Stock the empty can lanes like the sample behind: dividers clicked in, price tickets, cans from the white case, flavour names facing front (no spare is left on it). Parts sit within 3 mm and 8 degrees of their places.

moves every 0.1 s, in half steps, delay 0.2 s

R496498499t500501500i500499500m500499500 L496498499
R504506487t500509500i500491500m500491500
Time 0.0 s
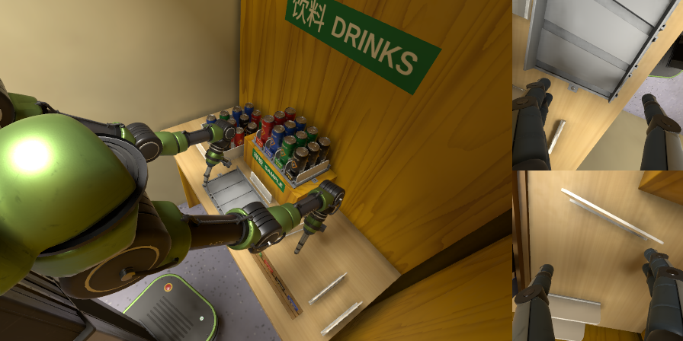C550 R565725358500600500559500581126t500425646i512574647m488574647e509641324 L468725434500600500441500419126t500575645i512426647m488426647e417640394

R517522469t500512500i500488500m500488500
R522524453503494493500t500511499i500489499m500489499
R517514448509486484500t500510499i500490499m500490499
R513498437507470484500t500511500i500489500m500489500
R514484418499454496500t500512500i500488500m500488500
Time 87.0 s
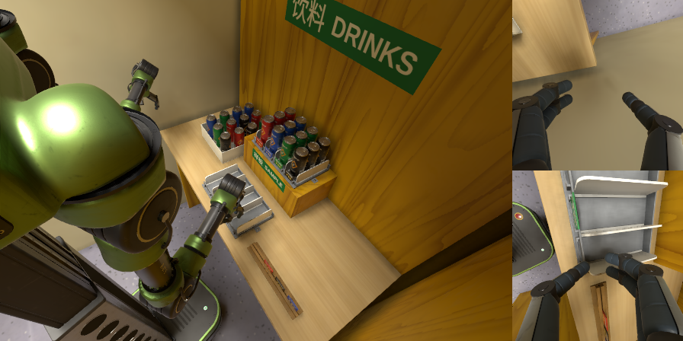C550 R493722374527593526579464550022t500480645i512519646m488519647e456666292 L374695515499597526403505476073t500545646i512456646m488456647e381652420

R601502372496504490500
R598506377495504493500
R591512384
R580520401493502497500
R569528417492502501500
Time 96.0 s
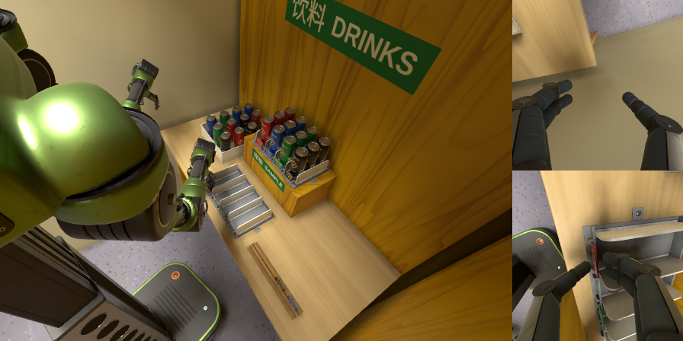C550 R458733423521597514581475553019t500481645i512517646m488517647e459656340 L374696515499597526403505476073t500545646i512456646m488456647e381652419

R554454424
R573468398504500497500
R586480379507500495500
R594490368511500492500
R596496363513500492500
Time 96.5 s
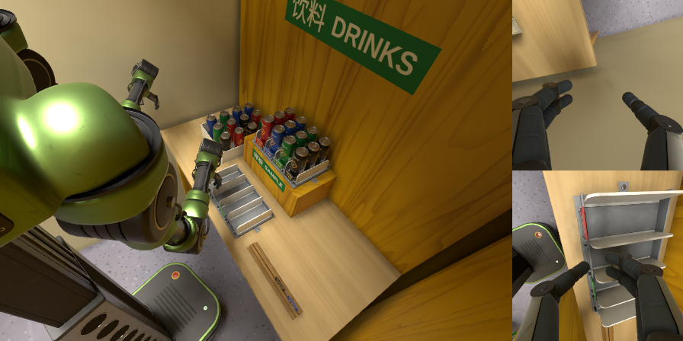C550 R468722410522596516581473552022t500480645i512519646m488519647e461662327 L374696515499597526403505476073t500545646i512456646m488456647e381652419

R596500363511500492500
R596500363510500490500
R596500365506502489500
R596500365504502489500
R598500367502502489500
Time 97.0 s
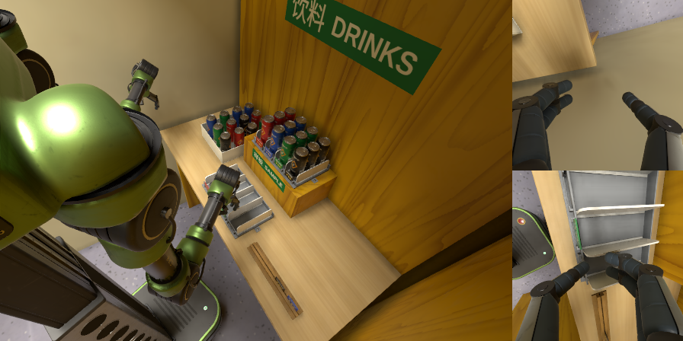C550 R489722382527593524579465550022t500480645i512519646m488519647e458666298 L374695515499597526403505476073t500545646i512456646m488456647e381652420

R598502367500500490500
R598502367498500490500
R598502365496502490500
R598500365497502492500
R596502367495502495500
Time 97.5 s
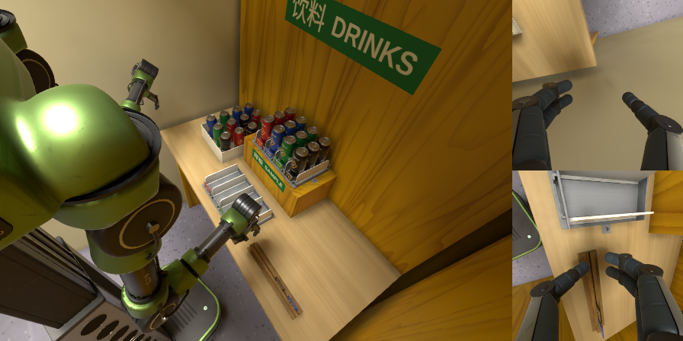C550 R510722354532591526577459549022t500480645i512519646m488519647e447665285 L374695515499597526403505476073t500545646i512456646m488456647e381652420

R593506372493500497500
R588512379494500499500
R579520395494500503500
R566528413495502505500
R548538439495502507500
